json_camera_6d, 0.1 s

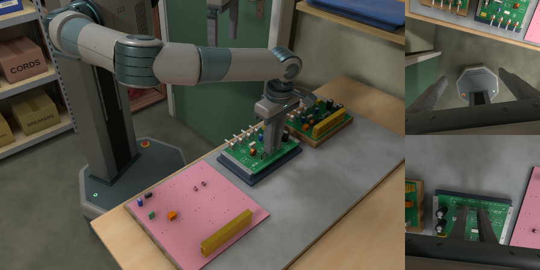R 198 32 1019, 2 77 63, -77 42 -48, 23. L 64 -281 1107, 2 77 64, -47 57 -67, 128. Base. Camera 753, -2 -77 -64
{"right": {"position": [0.198, 0.032, 1.019], "rotation": [0.638, 0.476, -0.605, -0.769, 0.418, -0.483], "gripper": 0.023}, "left": {"position": [0.064, -0.281, 1.107], "rotation": [0.883, 0.283, -0.373, -0.468, 0.572, -0.674], "gripper": 0.128}, "base": [0.000, 0.000, 0.000]}

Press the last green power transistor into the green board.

{"right": {"position": [0.191, 0.019, 1.004], "rotation": [0.638, 0.478, -0.604, -0.769, 0.418, -0.483], "gripper": 0.023}, "left": {"position": [0.064, -0.281, 1.107], "rotation": [0.883, 0.283, -0.374, -0.468, 0.572, -0.673], "gripper": 0.128}, "base": [0.000, 0.000, 0.000]}
